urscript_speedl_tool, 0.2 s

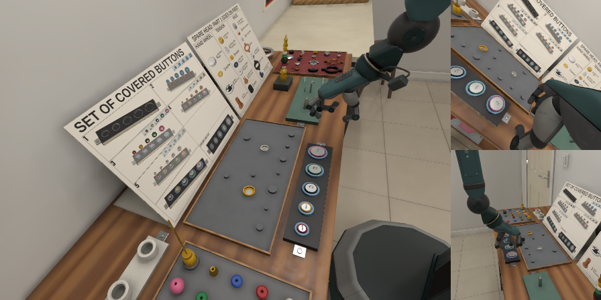R 236 382 490, 6 100 -3, -90 7 43, 32, tips 16 15 109, 16 79 109, 6 43 74. Camera 474, -8 68 73, 99 12 0

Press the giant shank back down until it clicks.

speedl(in_tool([-0.032, -0.022, 0.003, 0.03, 0.01, 0.08]), a=5)
rq_move(169)
set_thumb([0.000, 0.000, 0.000])
set_index([0.000, 0.000, 0.000])
set_middle([0.000, 0.000, 0.000])
